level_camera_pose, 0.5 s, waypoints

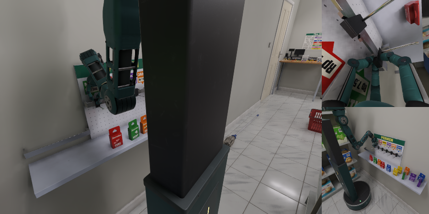R -353 270 773, -31 95 11, -26 2 -96, 8, tips 0 -7 151, 19 11 152, -6 3 152. Base. Camera 508, -1 38 92, 100 3 0
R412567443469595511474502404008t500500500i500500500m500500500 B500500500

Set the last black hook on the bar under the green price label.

R412567443471595511473503404020t500491500i507504500m492505500
